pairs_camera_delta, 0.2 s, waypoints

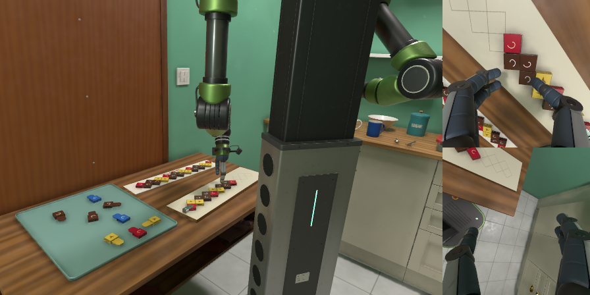R 318 -29 1178, -21 61 76, 28 -71 65, 126, tips 0 -75 146, 12 74 147, -12 74 147. L -1 122 1246, -4 91 42, 12 42 -90, 50, tips 0 34 145, 12 -33 147, -12 -33 147. Base. Camera 570, 5 -95 -31

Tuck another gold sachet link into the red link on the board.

R: position x=+0 y=+0 z=-1 rotation rx=+0.0 ry=+0.0 rz=-0.1 index index_x=+0 index_y=+0 index_z=+0 middle middle_x=+0 middle_y=+0 middle_z=+0 | L: position x=-71 y=-5 z=-23 rotation rx=+3.0 ry=+4.8 rz=+4.4 grip=-4 thumb thumb_x=+0 thumb_y=-4 thumb_z=+0 index index_x=+0 index_y=+3 index_z=+0 middle middle_x=+0 middle_y=+3 middle_z=+0 | base forward=+0 left=+0 turn_left=+0.0
